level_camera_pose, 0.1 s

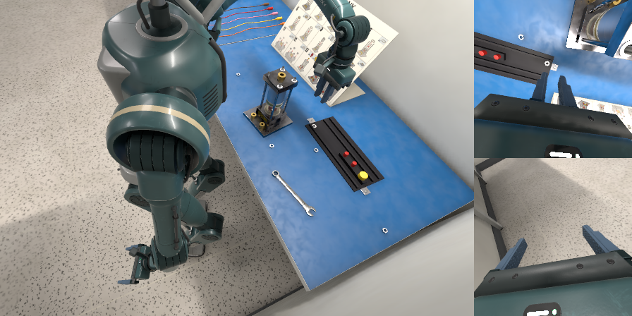R -344 1090 187, -82 57 1, 1 0 100, 110. L 309 528 590, 1 100 0, -47 0 88, 22. Base. Camera 1568, 7 84 55, 100 -9 0
R414772297418557501501500600110 L577632398501600500453500588022 B500500500

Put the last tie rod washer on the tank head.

L581645397501600499456501590022
